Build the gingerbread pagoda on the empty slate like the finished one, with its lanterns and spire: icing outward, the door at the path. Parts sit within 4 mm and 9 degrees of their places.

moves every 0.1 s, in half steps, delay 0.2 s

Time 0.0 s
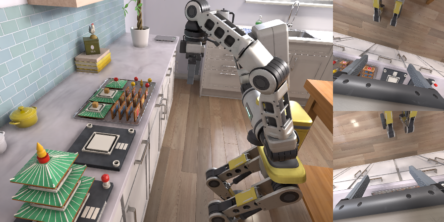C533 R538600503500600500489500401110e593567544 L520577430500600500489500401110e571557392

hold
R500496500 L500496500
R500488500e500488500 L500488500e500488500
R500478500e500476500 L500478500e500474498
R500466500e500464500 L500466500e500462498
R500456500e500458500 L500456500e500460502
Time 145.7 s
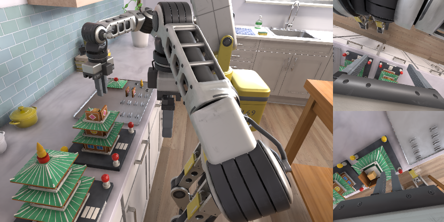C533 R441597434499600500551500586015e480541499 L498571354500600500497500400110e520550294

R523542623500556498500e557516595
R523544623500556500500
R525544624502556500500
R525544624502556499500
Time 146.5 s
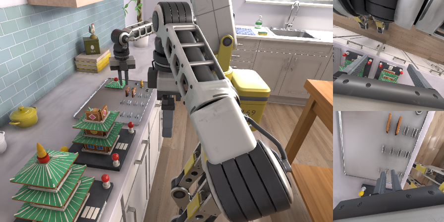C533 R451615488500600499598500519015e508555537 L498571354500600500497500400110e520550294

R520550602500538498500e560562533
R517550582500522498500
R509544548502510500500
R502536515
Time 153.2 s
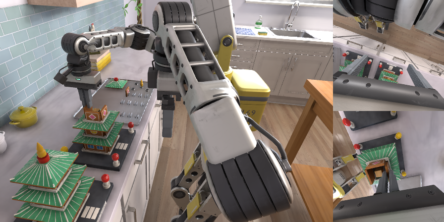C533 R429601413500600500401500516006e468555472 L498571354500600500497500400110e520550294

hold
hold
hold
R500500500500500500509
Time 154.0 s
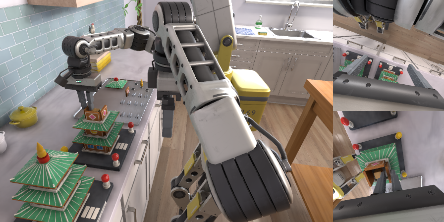C533 R429603413500600500401500516015e468555473 L498571354500600500497500400110e520550294

R500480500
R503468513
R509458539
R513468573
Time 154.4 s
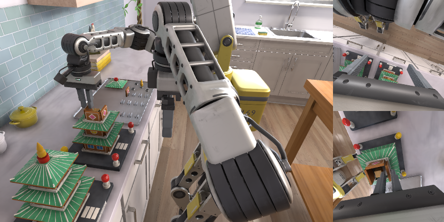C533 R429599413500600500401500516015e469554473 L498571354500600500497500400110e520550294

R518492603
R520512618
R521524623
R522532621
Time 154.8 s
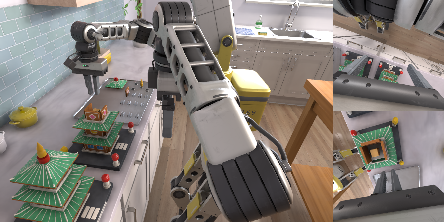C533 R433596434500600500401500516015e472552493 L498571354500600500497500400110e520550294

R522538619
R522540617e551526593
R521542616e559524587
R521542616
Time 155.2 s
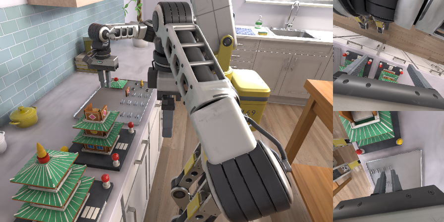C533 R437604460500600500401500516015e482558516 L498571354500600500497500400110e520550294

R521542616
R521542616
R521542616
R521542616
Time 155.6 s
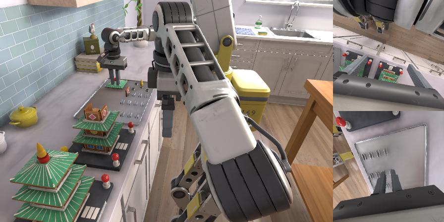C533 R442613485500600500401500516015e496565532 L498571354500600500497500400110e520550294

R521544616
R519546606
R516550586
R511548556e528508511
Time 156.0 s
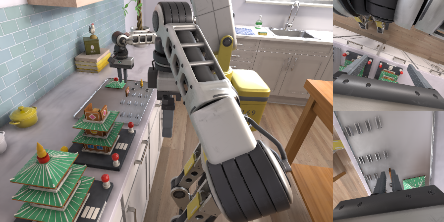C533 R446623510500600500401500516015e511572541 L498571354500600500497500400110e520550294

R504540526e513504505
R499524504
hold
R500502498
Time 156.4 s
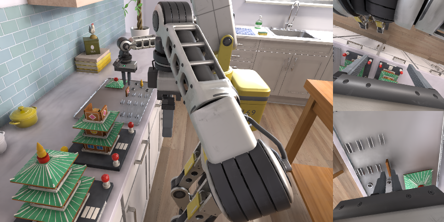C533 R448631517500600500401500516015e515574543 L498571354500600500497500400110e520550294

R500500500
hold
R500502500500498500500
R500508500
R500516500
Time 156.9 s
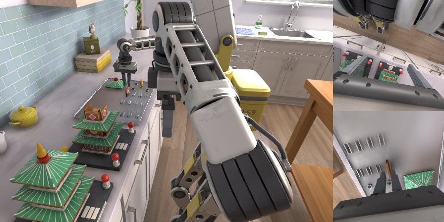C533 R448632517500600500401500516015e515574543 L498571354500600500497500400110e520550294

R500526500
R500528500
R500522500
R500512500
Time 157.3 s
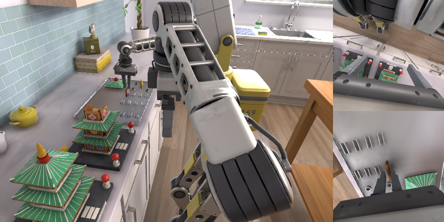C533 R448637517500600500401500515015e514575543 L498571354500600500497500400110e520550294

hold
hold
hold
R500500500500500500492
hold
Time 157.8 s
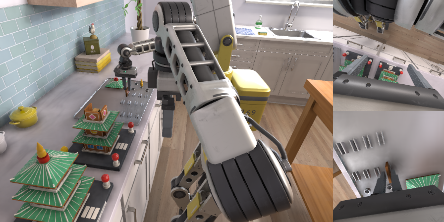C533 R448638517500600500401500515015e514575543 L498571354500600500497500400110e520550294

hold
hold
R500492500
R500478500
R500454500
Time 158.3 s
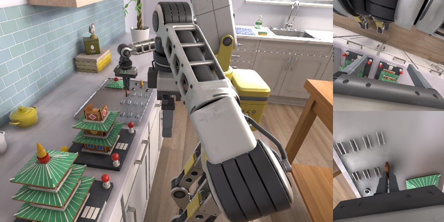C533 R448638517500600500401500515006e514575543 L498571354500600500497500400110e520550294

R500426500
R499410481500494500500
R494408449500484500500
R490420415500468500500e458464479
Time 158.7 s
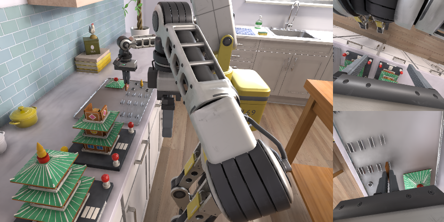C533 R448623516500600500401500514006e514573543 L498571354500600500497500400110e520550294

R489438394500452498500
R488452384500442498500
R486456381500438500500
R486456381500438500500
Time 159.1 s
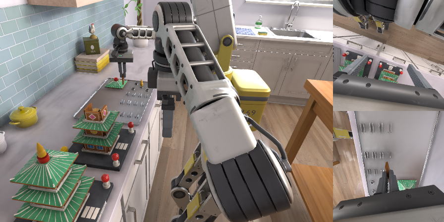C533 R445609494500600500402500481006e502565536 L498571354500600500497500400110e520550294

R489456380498438500500e432464436
R487456379498438500500e435462428
R486456381500438500500
R488456382500438500500
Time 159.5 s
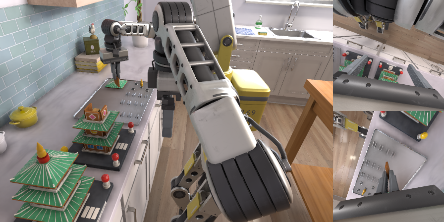C533 R443599468500600500421500439006e488558523 L498571354500600500497500400110e520550294

R488456382498438500500
R487460379498438500500
R486464381500440502500
R488478390500450502500
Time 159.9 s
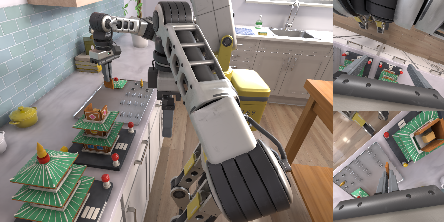C533 R440590442501600500457501409006e476552502 L498571354500600500497500400110e520550294

R491498405500468500500e480490413
R493524430500484500500
R495548462
R498558483498498501500
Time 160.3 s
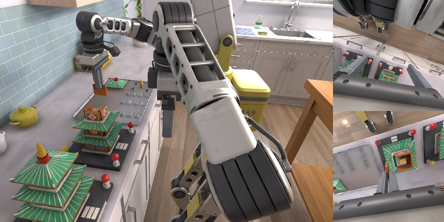C533 R438589422500600501483501401006e471551483 L498571354500600500497500400110e520550294

R498546491
R497526495
R500512498
hold
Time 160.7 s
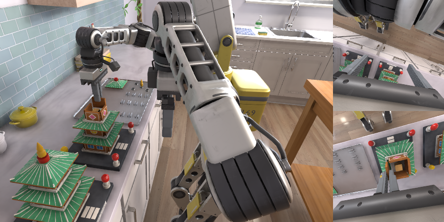C533 R437599419500600500484500401006e469555483 L498571354500600500497500400110e520550294

hold
hold
R499500498
R499504496
R499508496
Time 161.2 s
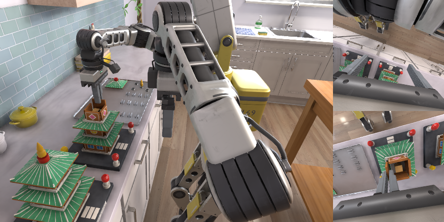C533 R438599419500600500484500401006e469556483 L498571354500600500497500400110e520550294

R499508498
R498508500
R500510500
R500512500
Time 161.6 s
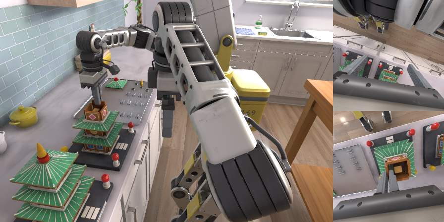C533 R437600418500600500484500401006e468556483 L498571354500600500497500400110e520550294

R500510500
R500508500
hold
hold
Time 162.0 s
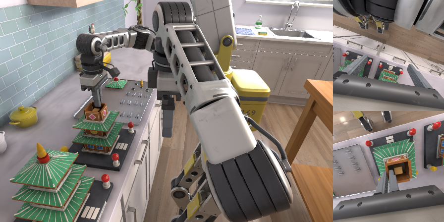C533 R437603418500600500484500401006e468557483 L498571354500600500497500400110e520550294

hold
R500500500500500500509
hold
hold
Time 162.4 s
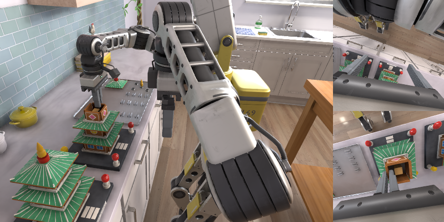C533 R437603418500600500484500401015e468558483 L498571354500600500497500400110e520550294

hold
R500492500
R500478500
R500466516500502500500
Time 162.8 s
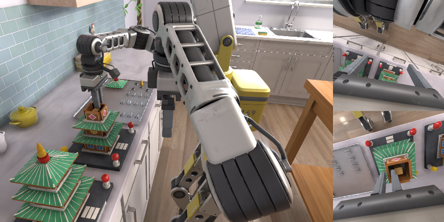C533 R437602418500600500484500401015e468557483 L498571354500600500497500400110e520550294

R497460547500506500500
R492472581500516500500
R491496609500532498500
R490518625500544498500
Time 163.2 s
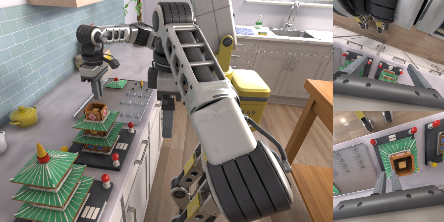C533 R436595428500600500478500402015e470555490 L498571354500600500497500400110e520550294

R490530630500548500500e538514598
R491534628500548500500
R490534625500550500500
R490534625502550500500
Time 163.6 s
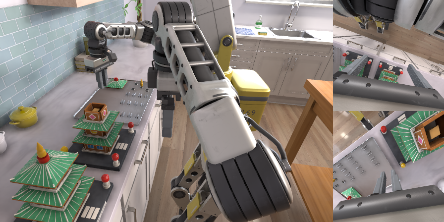C533 R434601455500600499446499416015e478558511 L498571354500600500497500400110e520550294

R490534625502550500500
R490534625500550498500
R489534627500550500500
R490534625500548500500e545516542
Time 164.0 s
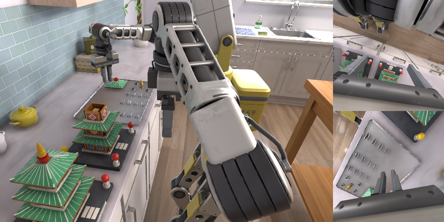C533 R432608482500600500419500442015e488564526 L498571354500600500497500400110e520550294

R491534626502548500500e541514535
R490534625502550500500e534514527
R489534627500550500500
R490534625500548500500
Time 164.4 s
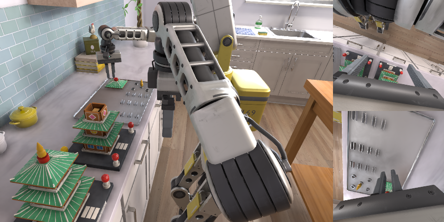C533 R430616510500600500403500476015e497568534 L498571354500600500497500400110e520550294

R490534625502548500500
R491536617502540500500
R491538601500526500500
R492536572502514500500
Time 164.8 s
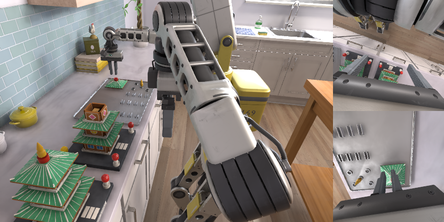C533 R428623537500600500401500510015e499571536 L498571354500600500497500400110e520550294

R496534534
R498524508
R498512500
R498502500
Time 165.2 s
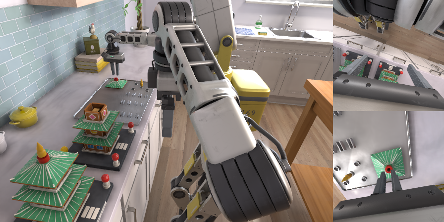C533 R427630547500600500401500516015e498574535 L498571354500600500497500400110e520550294

hold
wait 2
R500500500500500500522
hold
hold
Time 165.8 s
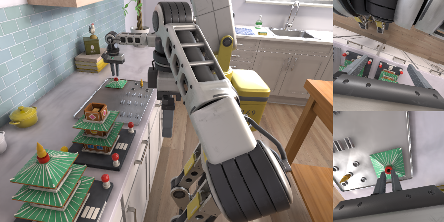C533 R427631547500600501401500516015e498574535 L498571354500600500497500400110e520550294

hold
hold
R500506500
R498512500
R498522500
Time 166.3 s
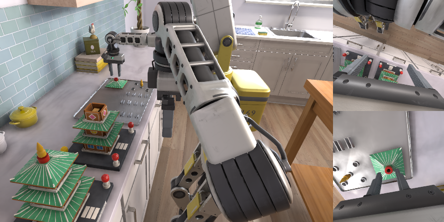C533 R427631547500600501401500516037e498574535 L498571354500600500497500400110e520550294

R500530500
R500526500
R500516500
R500508498
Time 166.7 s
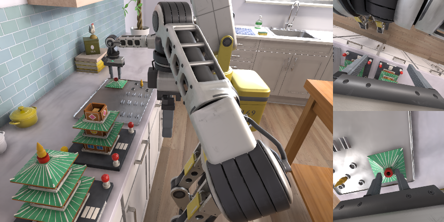C533 R426636547500600501401500516037e497576535 L498571354500600500497500400110e520550294

hold
hold
hold
R500500502500500500484
hold
